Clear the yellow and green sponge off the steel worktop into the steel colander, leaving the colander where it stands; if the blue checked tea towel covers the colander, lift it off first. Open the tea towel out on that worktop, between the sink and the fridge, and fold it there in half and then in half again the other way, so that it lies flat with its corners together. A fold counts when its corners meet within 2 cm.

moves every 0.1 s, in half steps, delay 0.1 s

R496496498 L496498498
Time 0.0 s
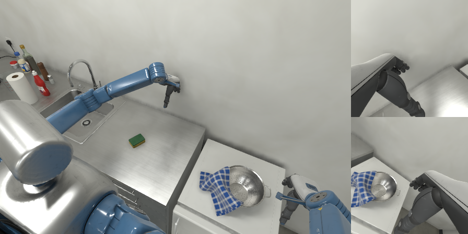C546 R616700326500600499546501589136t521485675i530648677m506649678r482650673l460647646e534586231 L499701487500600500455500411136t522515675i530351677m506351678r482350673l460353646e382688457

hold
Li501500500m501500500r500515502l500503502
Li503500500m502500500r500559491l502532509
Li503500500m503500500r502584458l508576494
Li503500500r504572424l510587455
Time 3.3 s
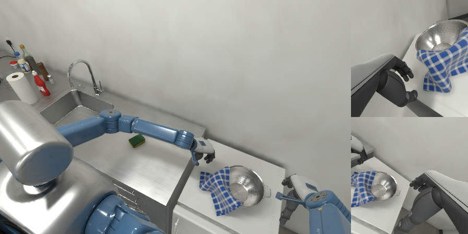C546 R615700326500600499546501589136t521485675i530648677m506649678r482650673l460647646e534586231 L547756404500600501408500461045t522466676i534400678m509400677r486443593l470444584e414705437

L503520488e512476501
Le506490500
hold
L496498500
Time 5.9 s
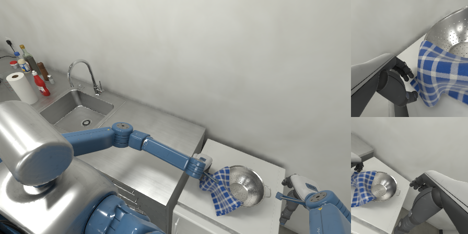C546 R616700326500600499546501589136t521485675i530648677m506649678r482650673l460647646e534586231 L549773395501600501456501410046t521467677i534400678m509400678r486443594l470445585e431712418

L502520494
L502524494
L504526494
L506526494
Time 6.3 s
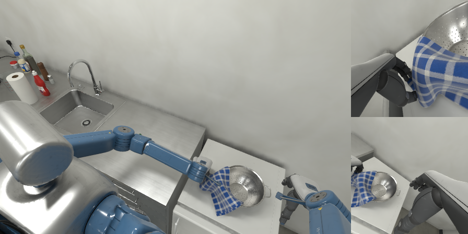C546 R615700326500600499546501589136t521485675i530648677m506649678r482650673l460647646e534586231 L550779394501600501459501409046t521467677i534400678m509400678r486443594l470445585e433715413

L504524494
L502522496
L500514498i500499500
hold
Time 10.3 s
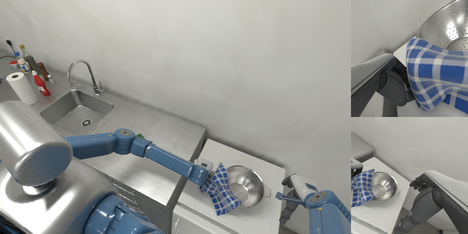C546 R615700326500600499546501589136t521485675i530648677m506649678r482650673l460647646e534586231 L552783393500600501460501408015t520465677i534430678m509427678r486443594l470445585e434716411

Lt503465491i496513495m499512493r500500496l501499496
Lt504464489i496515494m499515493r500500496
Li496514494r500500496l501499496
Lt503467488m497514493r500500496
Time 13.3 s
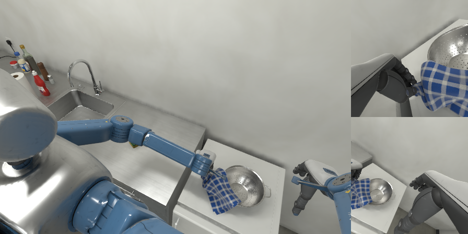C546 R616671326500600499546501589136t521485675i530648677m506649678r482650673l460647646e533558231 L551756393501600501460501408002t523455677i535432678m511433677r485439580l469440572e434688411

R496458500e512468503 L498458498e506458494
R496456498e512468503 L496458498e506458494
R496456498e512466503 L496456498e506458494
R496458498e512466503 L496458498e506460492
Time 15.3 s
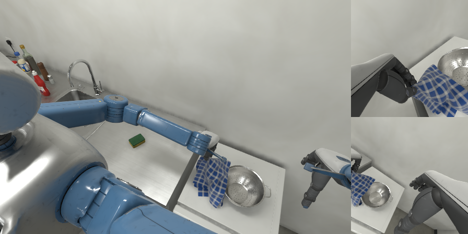C546 R615657326500600499546501589136t521485675i530648677m506649678r482650673l460647646e534543231 L548717397503600503448504414002t523455677i535431678m511433676r485439580l469440572e429662424

L487404515504514498500e498418542
L487398515506514496500e494424538
L485394513508514492500e490438533
L485390513510514490500e488424535
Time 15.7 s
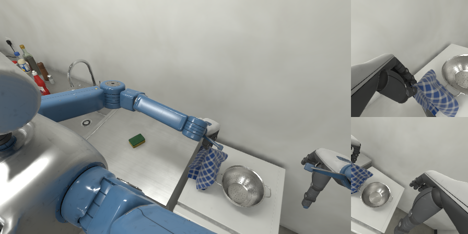C546 R616657326500600499546501589136t521485675i530648677m506649678r482650673l460647646e534543231 L546700400505600507442508419002t524455677i535431678m511433676r485439580l469440572e428650431

L485388513510514490500e486406537
L485388513510514490500e482414533
L487388513512514489500e479432527
L487388513511514487500e477420525
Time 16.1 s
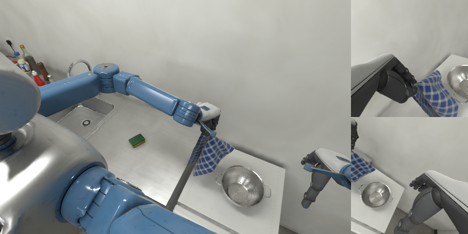C546 R615657326500600499546501589136t521485675i530648677m506649678r482650673l460647646e534543231 L544677403515598513435520427002t524455677i535431678m511433677r485439580l469440572e423633440

L487392513509514488500e473408525
L485392515510514490500e467420524
L479394515510514490500e465444522
L473396519511516487500e457456524
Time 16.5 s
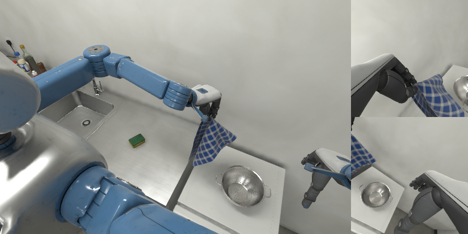C546 R616657326500600499546501589136t521485675i530648677m506649678r482650673l460647646e534544231 L542651407526595520429533437002t524455677i535431678m511433677r485439580l469440572e414613447

L463396526513516485500e441456531
L449408532513516485500e428470535
L434418541509514488500e416480538
L422432548504510494500
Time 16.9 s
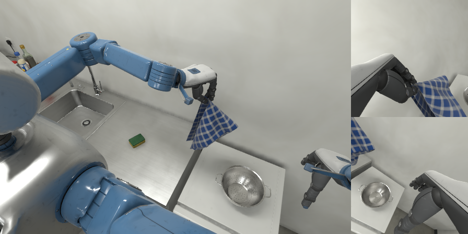C546 R616657326500600499546501589136t521485675i530648677m506649678r482650673l460647646e534544231 L536632412536590525427544448002t524455677i535431678m511433677r485439580l469440572e403606452

L412450552500506498500e408512536
L408468554500504498500e405524533
L405484557500504500500e395518529
L403492557500504500500e385516525
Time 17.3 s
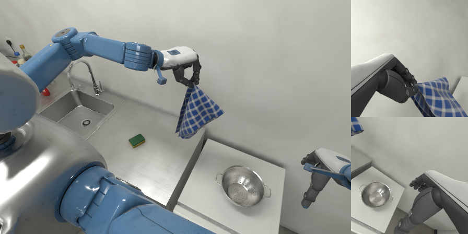C546 R615657326500600499546501589136t521485675i530648677m506649678r482650673l460647646e534544231 L516620424541587525426548454002t524454677i535431678m511433677r485439580l469440572e376607461

L400498555e383518520
L398500555498502502500
L399500557498504502500
L399502557e378522498
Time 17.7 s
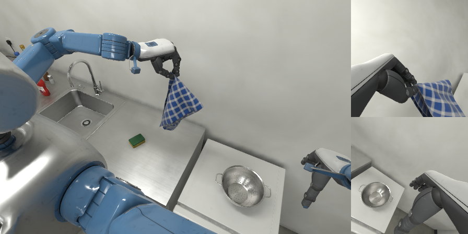C546 R616657326500600499546501589136t521485675i530648677m506649678r482650673l460647646e534544231 L498619434542587525425549456001t524455677i535431678m511433677r485439580l469440572e356609464

L399502557498502500500e373518490
L400502555498504500500e371516482
L401500557e377514474
L401498557500502500500e376516468
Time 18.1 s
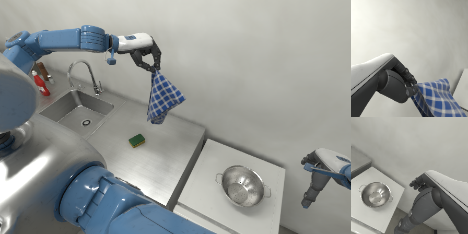C546 R615657326500600499546501589136t521485675i530648677m506649678r482650673l460647646e534544231 L475620447543587523424549458001t524455677i535431678m511433677r485439580l469440572e321614460

L400500555500504500500e384514459
L400498555e384510453
L398500555e387508447
L398500555498502500500
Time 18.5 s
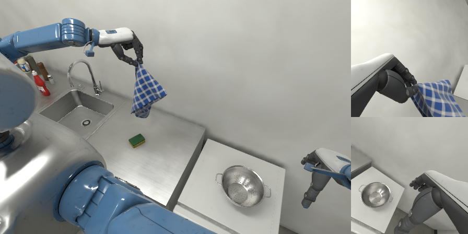C546 R615657326500600499546501589136t521485675i530648677m506649678r482650673l460647646e535544231 L454620459544587523423549460001t524455677i535431678m511433677r485439580l469440572e295616450

L400498555500504500500
L400498555500504500500
L401498557500504500500
L400500555
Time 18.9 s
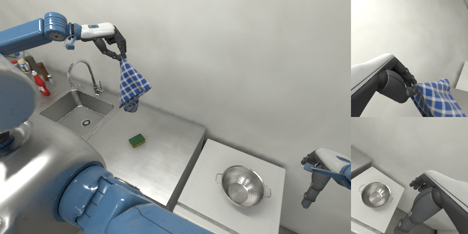C546 R615657326500600499546501589136t521485675i530648677m506649678r482650673l460647646e535544231 L436620469545587522422550462001t524455677i535431678m511433677r485439580l469440572e279617439

L400498555498502500500
L400498555498504500500
L400498555500504500500
L406498552
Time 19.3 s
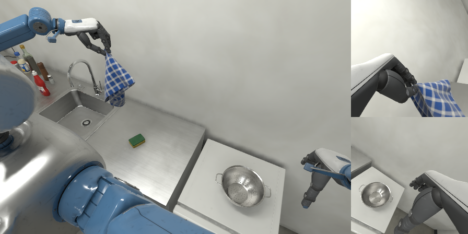C546 R615657326500600499546501589136t521485675i530648677m506649678r482650673l460647646e535544231 L415620481545587520421550464001t524455677i535431678m511433677r485439580l469440572e264618425

L437498533500502500500
L475500511
hold
hold
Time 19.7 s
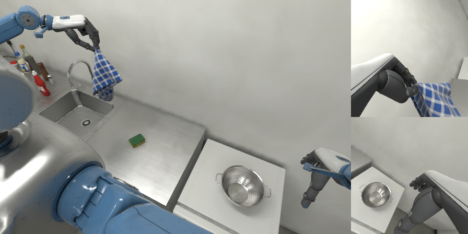C546 R615657326500600499546501589136t521485675i530648677m506649678r482650673l460647646e535544231 L402620489546586520421550465001t524455677i535431678m511433677r485439580l469440572e258617417

hold
R498498496
hold
L496498496
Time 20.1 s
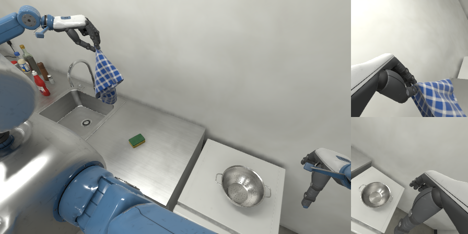C546 R616657326500600499546501589136t521485675i530648677m506649678r482650673l460647646e535544231 L402620489546587520421550465001t524455677i535431678m511433677r485439580l469440572e259617417

L498498496
hold
hold
hold
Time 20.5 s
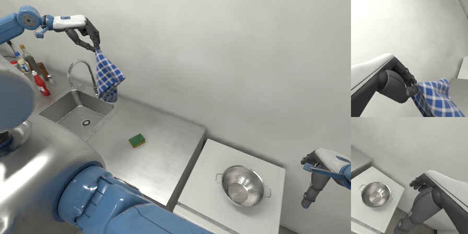C546 R615657326500600499546501589136t521485675i530648677m506649678r482650673l460647646e535544231 L402620488546587520421550465001t524455677i535431678m511433677r485439580l469440572e259617418

hold
hold
hold
L463498518
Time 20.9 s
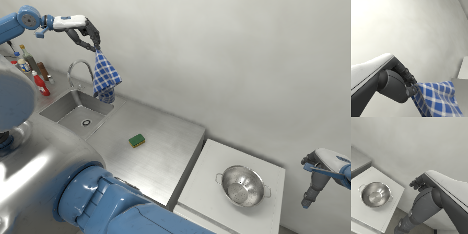C546 R615657326500600499546501589136t521485675i530648677m506649678r482650673l460647646e535544231 L403620488546587520421550465001t524455677i535431678m511433677r485439580l469440572e259617418

L434498535500502500500
L432496535
L451498522500502498500
L476500509
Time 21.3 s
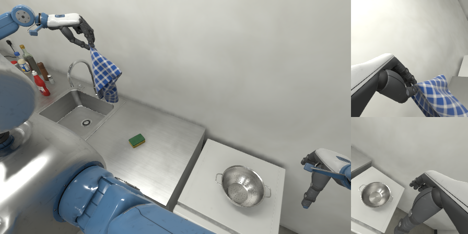C546 R615657326500600499546501589136t521485675i530648677m506649678r482650673l460647646e535544231 L393620494546587520420550466001t524454677i535431678m511433677r485439580l469440572e255617413

hold
L500498498
hold
hold
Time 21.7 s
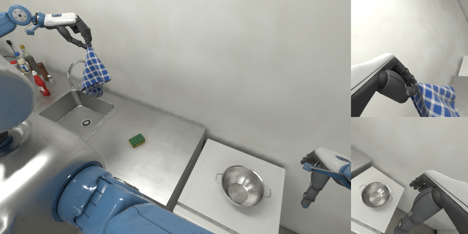C546 R615657326500600499546501589136t521485675i530648677m506649678r482650673l460647646e535544231 L390620495546586519421550466001t524454677i535431678m511433677r485439580l469440572e255616412

hold
hold
hold
hold
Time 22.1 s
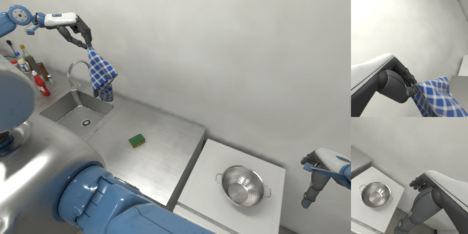C546 R615657326500600499546501589136t521485675i530648677m506649678r482650673l460647646e535544231 L390620495546586519421550466001t524454677i535431678m511433677r485439580l469440572e255616412

hold
hold
hold
hold
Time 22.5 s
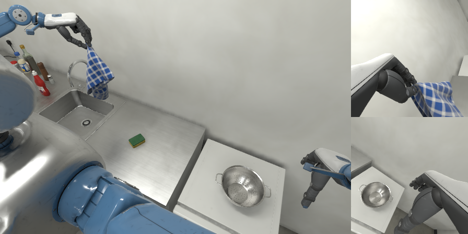C546 R615657326500600499546501589136t521485675i530648677m506649678r482650673l460647646e535544231 L390620495546586519421550466001t524454677i535431678m511433677r485439580l469440572e255616412

hold
hold
hold
hold
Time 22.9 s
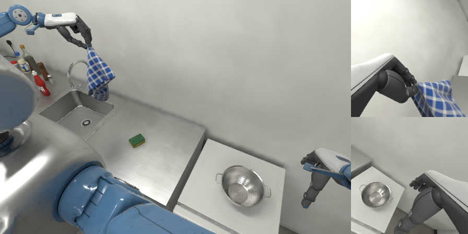C546 R615657326500600499546501589136t521485675i530648677m506649678r482650673l460647646e535544231 L390620495546586519421550466001t524454677i535431678m511433677r485439580l469440572e255616412

hold
hold
hold
hold
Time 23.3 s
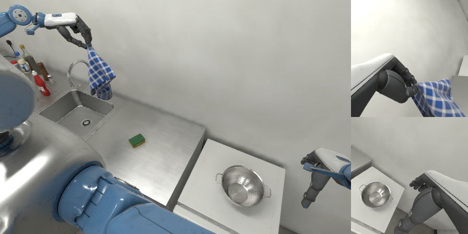C546 R615657326500600499546501589136t521485675i530648677m506649678r482650673l460647646e535544231 L390620495546586519421550466001t524454677i535431678m511433677r485439580l469440572e255616412

hold
hold
hold
hold
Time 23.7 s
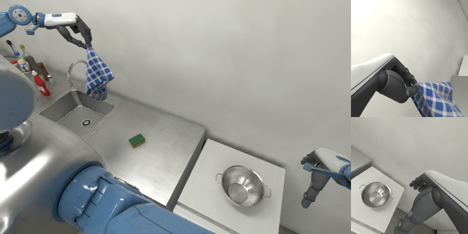C546 R615657326500600499546501589136t521485675i530648677m506649678r482650673l460647646e535544231 L390620495546586519421550466001t524454677i535431678m511433677r485439580l469440572e255616412

hold
hold
hold
hold
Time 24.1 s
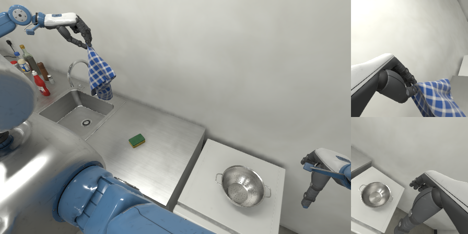C546 R615657326500600499546501589136t521485675i530648677m506649678r482650673l460647646e535544231 L390620495546586519421550466001t524454677i535431678m511433677r485439580l469440572e255616412

hold
hold
Ri501500500m501500500r500482502l500495503
Ri503500500m502500500r500445491l503462510
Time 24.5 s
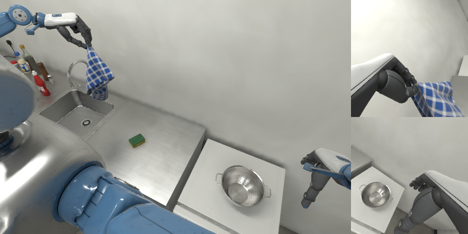C546 R615657326500600499546501589136t521485675i530648677m506649678r482649673l460647646e535544231 L390620495546586519421550466001t524454677i535431678m511433677r485439580l469440572e255616412

Rm503500500r502414454l509421491
Ri503501500r504429429l510416450
Rr503465438l506449434
Rr501494466l501489453
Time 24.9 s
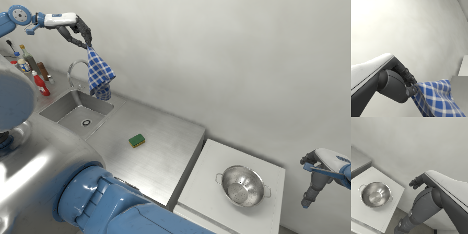C546 R615657326500600499546501589136t521485675i533649677m508649678r484562630l468567636e535544231 L390620495546586519421550466001t524454677i535431678m511433677r485439580l469440572e255616412

Rr500500488l501501483
Rr500501495l500502494
hold
Rr500501498l501500497
